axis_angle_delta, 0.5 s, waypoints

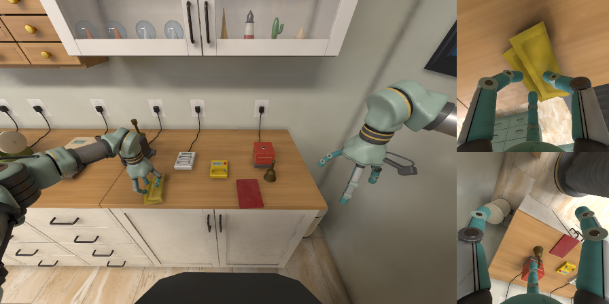R 449 -348 216, 0 0 -100, 0 100 0, 142, tips 0 -82 147, 71 41 147, -71 41 147. L 573 345 33, 1 -4 -100, 23 -97 4, 39, tips 0 27 146, 23 -13 146, -24 -14 147. Camera 112 0 592, 78 1 -63, 1 -100 0

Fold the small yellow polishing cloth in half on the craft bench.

right position: 0.0 0.0 0.0; rotation: -0.21 -0.95 -0.24 0.1
left position: 0.0 0.0 -1.2; rotation: -0.09 -0.14 0.99 1.4; gripper: 3.9; thumb: 0.0 0.0 0.0; index: 0.0 0.0 0.0; middle: 0.0 0.0 0.0
